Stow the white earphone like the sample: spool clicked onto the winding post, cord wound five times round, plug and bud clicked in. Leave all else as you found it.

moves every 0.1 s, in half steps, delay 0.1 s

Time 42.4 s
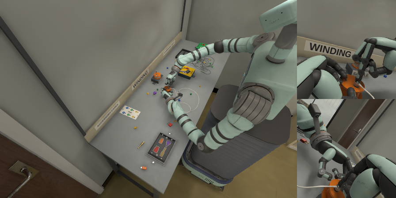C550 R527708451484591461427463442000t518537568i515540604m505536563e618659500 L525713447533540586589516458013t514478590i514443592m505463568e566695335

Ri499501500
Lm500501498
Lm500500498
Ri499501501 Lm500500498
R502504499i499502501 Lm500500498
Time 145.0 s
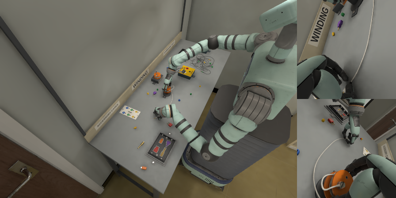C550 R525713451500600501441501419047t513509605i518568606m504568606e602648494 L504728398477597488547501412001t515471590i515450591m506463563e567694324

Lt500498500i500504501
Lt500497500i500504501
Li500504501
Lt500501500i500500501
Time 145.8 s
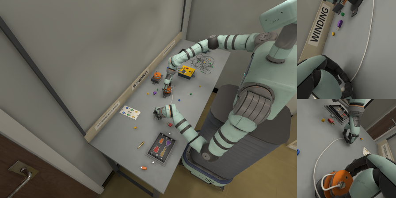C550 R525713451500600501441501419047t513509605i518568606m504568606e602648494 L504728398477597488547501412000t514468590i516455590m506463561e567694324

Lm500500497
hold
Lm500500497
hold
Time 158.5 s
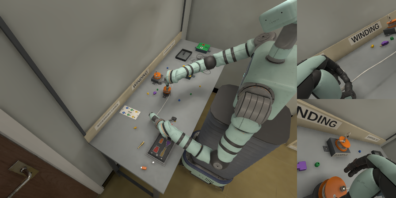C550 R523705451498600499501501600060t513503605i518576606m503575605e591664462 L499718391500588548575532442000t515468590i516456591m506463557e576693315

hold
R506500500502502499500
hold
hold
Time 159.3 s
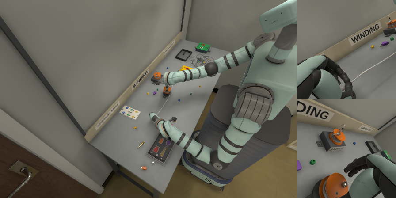C550 R524710450500600500512500599059t513503605i518575606m503575605e592669450 L499718391499588548575532442000t515468590i516456591m506463557e576694315

Rt500503500i500497500m500496500 L502492499
Rt500503500i500497500m500495500 L502492499
Rt500503500i500497500m500495500 L502492499
Rt500503500i500497500m500496500 L502492499
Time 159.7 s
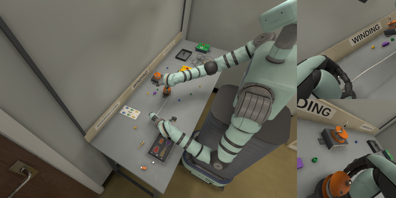C550 R524712451500600500512500599053t513506605i518573606m503571606e592668452 L499717391499588548575532442000t515468590i516456591m506463557e576693315

R502496499500496500500t500503500i500497500m500500499
R502496499500474500500t500503500i500496500m500501500e505498537 L504496505
R503496501500446500500t500501500i500499500m500498500 L508496510501502497500
R503498501500422500500t500502500m500496500e524494591 L509498514503502497500
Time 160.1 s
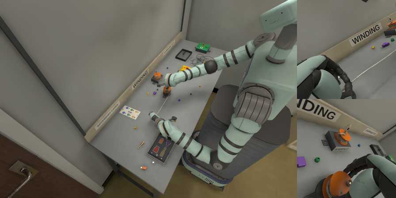C550 R524712451500600501498499600051t513508605i518571606m503572605e592668455 L499717391500588548575532442000t515468590i516456591m506463557e576694315

R504498501498404501500t500503500i500499500m500497500 L511498517503502497500
R504498501497396499500i500498500 L511498517503504497500
R503496501499394498500 L511500517504504494500
R502496499500394500500 L511500517504502494500
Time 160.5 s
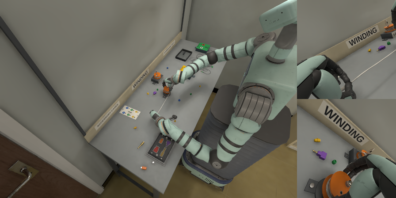C550 R524712451500600500433500574050t513508605i518571606m503570606e599665476 L501717395503586550574532441000t515468590i516456591m506463557e575694316

R502496499498394501500 L511498517503502497500
R501496502498394501500 L511498517503504497500e499504515
R503496501497396499500 L511498517505504496500
R503496501497398499500 L510498516505502496500
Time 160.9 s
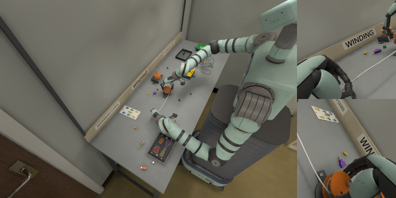C550 R524712450501600501400501503050t513508605i518571606m503570606e606656493 L503717399508585553574531440000t515468590i516456591m506463557e575694319

R500496500498402501500 L508500516503502497500
R497494503498406501500 L508500516503502497500
R497494503498410501500 L509498514503502497500
R498494501498406501500t500503500 L510496516501502497500
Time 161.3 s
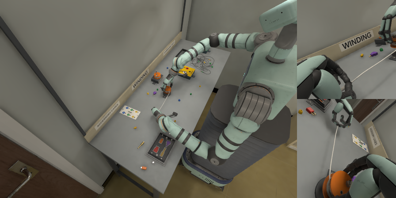C550 R524712451501600501423502436050t513508605i518571606m503570606e604646497 L505718403511583555574530440000t515468590i516456591m506463557e575695321

R497494499498400501500 L511498517499502498500
R499496498496404501500 L510498516
R501496497498420501500 L507498512
R501494496500448500500t499502500i500499500m500499500 L505498507
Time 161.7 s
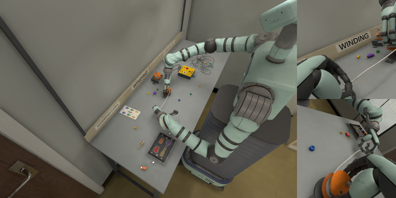C550 R524712451499600500483500401050t514508605i518571606m503570606e596650487 L507718406512583554574529439000t515468590i516456591m506463557e575695323

R501494497499476498500t499500500i499500500m500501500 L505496502
Rt500499500i500501500 L504496501
Rt500498500i500502500m500502500
Rt500498500i500503500m500503500
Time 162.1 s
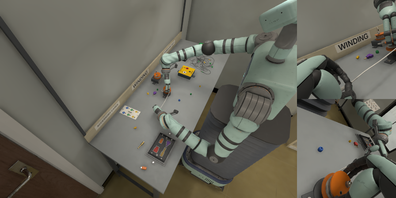C550 R524712451500600500500500400052t514507605i518571606m503571606e591649480 L507718407512583555574529439000t515468590i516456591m506463557e575696323

Rt500497500i500503500m500504500
Rm500504500
Rt499498500
Ri500501500
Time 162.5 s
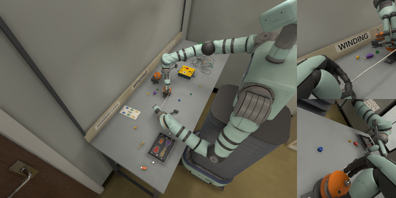C550 R524712451500600500500500400058t514504605i518574606m503575606e591649480 L507718407513583555574529439000t515468590i516456591m506463557e575696323

hold
R502486499
R502466499
R503462501501524502500
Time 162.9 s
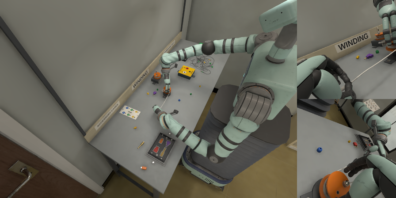C550 R524710451500600500500500400059t513503605i518575606m503576606e591649480 L507718407513583555574529439000t515468590i516456591m506463557e575696323

R503478501501568502500
R504494501500598500500e557488575
R504498501500608500500
R504498501498604501500
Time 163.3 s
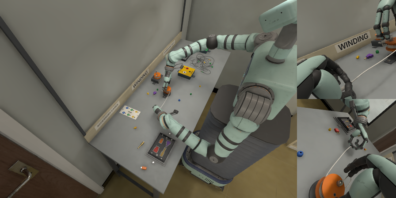C550 R524707451501600502448502414060t513503605i518575606m503576606e599646493 L507718407513583555574529439000t515468590i516456591m506463557e575696323

R505496496496594501500e520478525
R504496494498590501500e517518507
R501498497500598500500
R498496501501606502500
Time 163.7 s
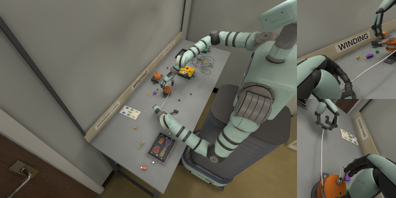C550 R525707450502600500405502470060t513503605i518575606m503576606e604642499 L507718407513583555574529439000t515468590i516456591m506463557e575695323

R499496503501610504500
R499496503501610504500
R500496500503608501500
R502498499502610499500e456534420
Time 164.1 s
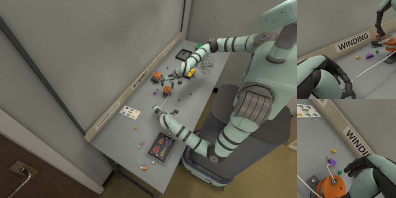C550 R524706451500600499413500549060t513503605i518575606m503576606e602652491 L507718407512583555574529439000t515468590i516456591m506463557e575696323

R502498499502610499500
R502498499502602499500e454512414
R504498499501578497500
R502496499502556499500e479510442
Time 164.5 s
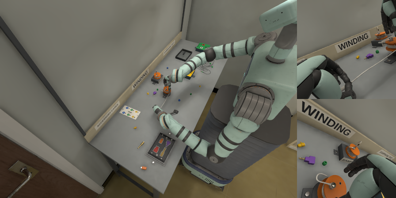C550 R524706451499600499471501596060t513503605i518575606m503576606e592658474 L507718407513583555574529439000t515468590i516456591m506463557e575696323

R499494498503544501500e505556413
R503496501500544500500e517572388
R511502502501540497500
R511504500503522497500
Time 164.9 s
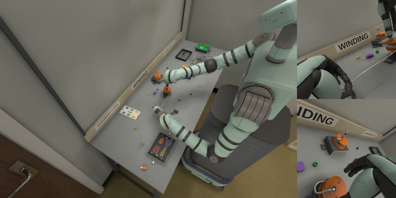C550 R523706451499600499506501600060t513503605i518575606m503576606e592667456 L507718407513583555574529439000t515468590i516456591m506463557e575696323

hold
hold
hold
hold
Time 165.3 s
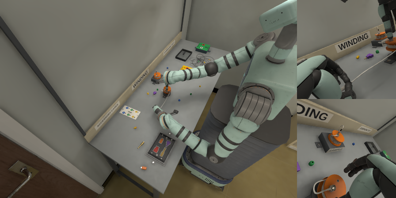C550 R524707451500600500512500599060t513503605i518575606m503576606e592669450 L507718407513583555574529439000t515468590i516456591m506463557e575696323

hold
R504518499t500502500i500499500m500498500 L502498499
R502536499m500499500 L503500501
R503524503t500501500m500498500 L503502501
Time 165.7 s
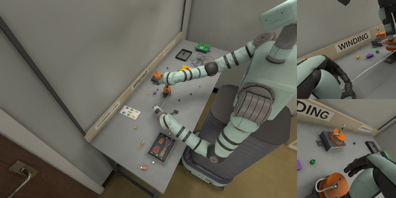C550 R524710450500600500512500599059t513504605i518575606m503575606e592669450 L507718407512583555574529439000t515468590i516456591m506463557e575696323

R503504503t500503500i500497500m500495500 L503502501
L502502499
Rt500503500i500497500m500495500
Rt500503500i500497500m500496500 L502500499
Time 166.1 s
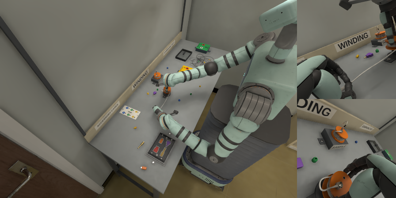C550 R524712451500600500512500599053t513506605i518572606m503571606e592668451 L507719407513583555574529439000t515468590i516456591m506463557e575696323

R502496499498496501500t500503500i500496500m500500499e498496513 L503502501
R502496499498476501500t500499500i500501500e503496544 L504500505
R503498501500450500500t500502500i500499500m500498500 L508498510500502500500
R503498501500426500500m500497500 L509496514
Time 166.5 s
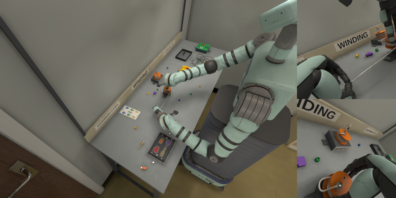C550 R524712451500600500499500600052t513507605i518572606m503571605e592668455 L507720407513583555573529439000t515468590i516456591m506463557e575696324

R504498501500408500500t500503500e528484601 L510496516
R504498501500402500500i500498500 L511498517497500499500
R503496501497400499500 L511498517
R503496501497400499500t500503500 L511496517499502498500
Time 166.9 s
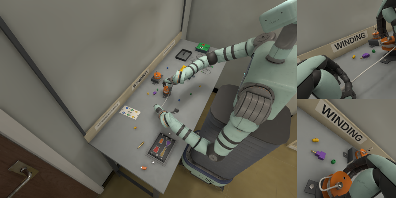C550 R524712451500600501436499577051t513508605i518571606m503570605e598665475 L509720411514583554573528438000t515468590i516456591m506463557e575696326

R503496501498400501500 L511496517
R501496502498400501500 L510498516
R501496502498400501500 L510498516
R500496500498400501500 L510496516
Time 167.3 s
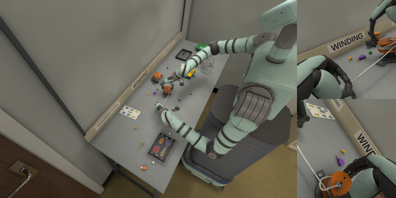C550 R524712451501600501401501512050t513508605i518571606m503570605e605657492 L511720414515583553573527437000t515468590i516456591m506463557e576697328

R500496500498400501500 L510496516499502498500
R499496503498404501500 L508498516
R497494503498410501500m501497500 L508498516
R496492501498408501500 L510496516e492498503
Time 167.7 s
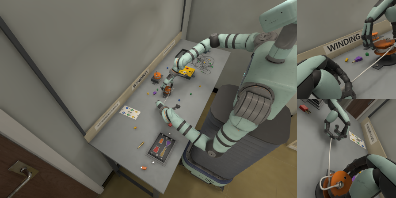C550 R525712451501600501419501442050t513508605i518571606m503570605e605647498 L513720418516583553573527436000t515468590i516456591m506463557e576697330

R498494501498404501500t499503500 L510496516498502501500e486496497
R499496498498412501500 L509496514e490498502
R501496497498430501500m500498500 L507496508
R501494497498458501500t500501500i500499500m500499500 L504496505
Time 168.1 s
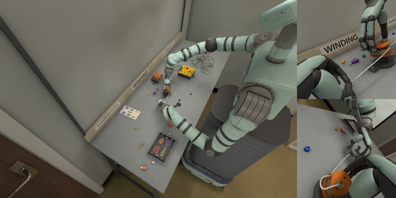C550 R524712451500600500472500404050t514508605i518571606m504570605e598650490 L514720421516584552572526436000t515468590i516456591m506463557e574697331

R501496497500484500500t500499500i500501500m500501500
Rt500499500
Rt500498500i500503500m500503500
Rt500498500i500503500m500503500
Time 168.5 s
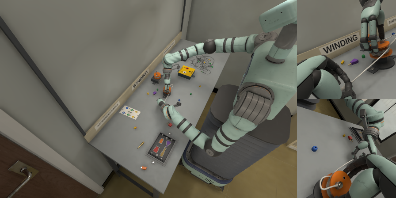C550 R524712451500600500484500401052t514506605i518572606m504571606e595650485 L514720422516584552572526436000t515468590i516456591m506463557e574697332

Rt500497500m500503500 L502498499
R502496499t500498500m500504500
Rt499499500i500501500m500503500
Rt499499500
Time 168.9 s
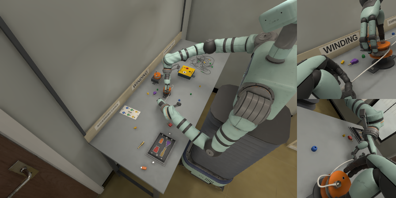C550 R524712451500600500484500401058t514504605i518574606m503575606e594650485 L514720422516584552572526436000t515468590i516456591m506463557e574697331

R502496499i500501500
R502480499
R502460499
R503466501
R504484501
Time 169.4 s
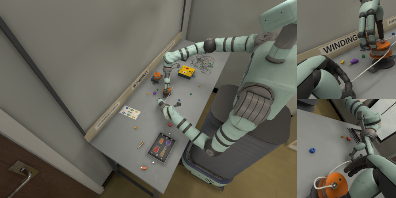C550 R524708451500600500484500401060t513503605i518575606m503576606e595648487 L514720422516584552572526436000t515468590i516456591m506463557e574697331

hold
R502498499
hold
hold
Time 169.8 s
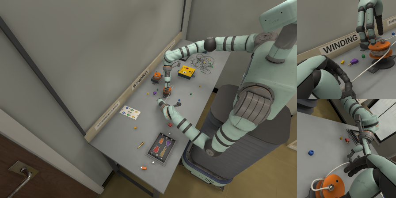C550 R524706451500600500484500401060t513503605i518575606m503576606e595647487 L514720422516584552572526436000t515468590i516456591m506463557e574697331

R502496499496506499500
R503494501492514501500
R503492503487520500500
R503490503483526500500
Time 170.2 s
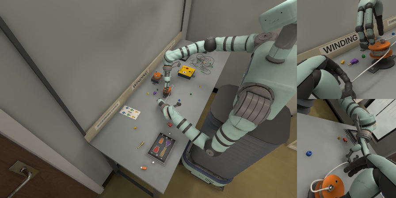C550 R524706451500600497479497402060t513503605i518575606m503576606e596648488 L514720422516584552572526436000t515468590i516456591m506463557e574697331

R503492501481530500500
R503492503482530502500
R503492501482528502500
R504492501479528501500
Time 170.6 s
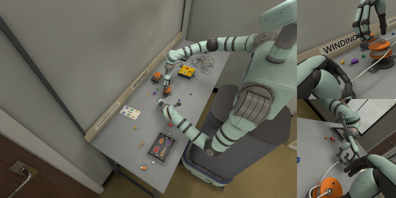C550 R524705451498599486461486409060t513503605i518575606m503576606e602651493 L514720422516584552572526436000t515468590i516456591m506463557e574697331

R503490503479530501500
R503492501481530500500
R504492501481528500500e529512515
R504492501482528502500e531510514
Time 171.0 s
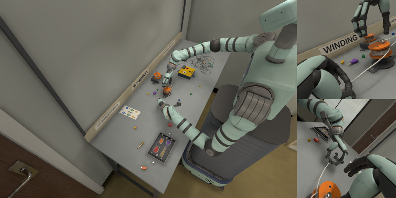C550 R524703451492595471440472425060t513503605i518575606m503576606e609655497 L514720422516584552572526436000t515468590i516456591m506463557e574697331

R503494501484526502500
R504494501487520500500
R504496499492510501500
hold
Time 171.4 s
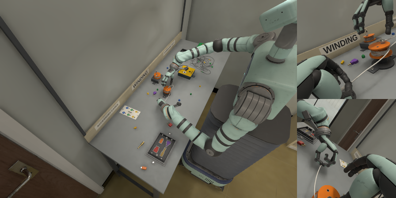C550 R524702451485591462428463441060t513503605i518575606m503576606e615657500 L514720422516584552572526436000t515468590i516456591m506463557e574697331

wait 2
R501496497
Rt502501500i500502499
Rt522513500i500508499m500506500
Rt542534491i502527491m500519500
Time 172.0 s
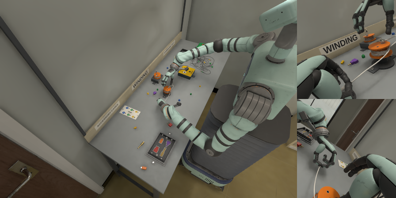C550 R524702451484591461427462443060t513503605i518575606m503576606e616658499 L514720422516584552572526436000t515468590i516456591m506463557e574697331

Rt545555476i503534485m500538492
Rt523565463i504532481m500541484
Rt494558463m500533481
Rt484536476i501510492
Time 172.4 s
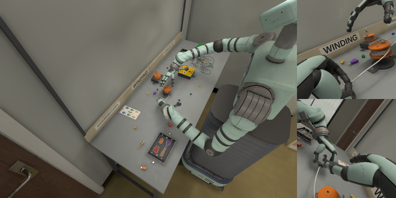C550 R524702451484591461427462442045t563551586i521608593m503610600e616658499 L514720422516584552572526436000t515468590i516456591m506463557e574697332

Rt489514491i500502498
R502496499500502500500t495499502i496486512m500489509
Rt496486509i492459522m500451518
Rt488474511i493436519m501418498
